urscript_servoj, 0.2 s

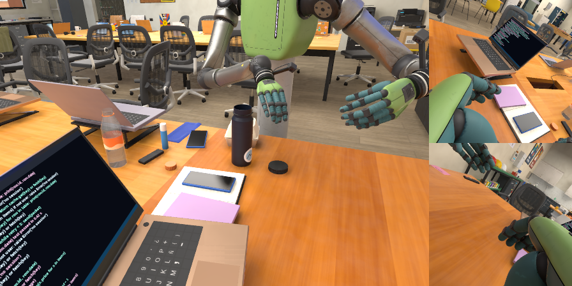R joints 29 -1 -76 105 -5 -57 46, 357 268 165, 21 41 -89, 63 63 45, 80, tips 15 -1 124, 21 94 126, 4 94 125, -12 95 122, -28 95 107. L joints -34 42 49 104 113 -63 10, 373 469 262, 28 -86 -43, -95 -31 0, 96, tips 15 8 124, 21 -102 126, 4 -103 125, -12 -103 122, -28 -102 104. Camera 1053 717 489, -61 -65 -45, -72 69 -2
servoj([0.5136, -0.0123, -1.3204, 1.8373, -0.0944, -0.9935, 0.8001]) # right
rq_move(43) # right
set_thumb([0.015, -0.001, 0.124]) # right
set_index([0.021, 0.094, 0.126]) # right
set_middle([0.004, 0.094, 0.125]) # right
set_ring([-0.012, 0.095, 0.122]) # right
set_little([-0.028, 0.095, 0.107]) # right
servoj([-0.5899, 0.7367, 0.8526, 1.8219, 1.9746, -1.0916, 0.1740]) # left
rq_move(1) # left
set_thumb([0.015, 0.008, 0.124]) # left
set_index([0.021, -0.102, 0.126]) # left
set_middle([0.004, -0.103, 0.125]) # left
set_ring([-0.012, -0.103, 0.122]) # left
set_little([-0.028, -0.102, 0.104]) # left

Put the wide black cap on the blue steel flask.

servoj([0.5545, 0.0013, -1.3732, 1.7361, -0.0202, -0.9064, 0.7179]) # right
rq_move(44) # right
set_middle([0.004, 0.093, 0.125]) # right
rq_move(0) # left
set_thumb([0.015, 0.009, 0.125]) # left
set_ring([-0.013, -0.103, 0.122]) # left
set_little([-0.027, -0.101, 0.104]) # left
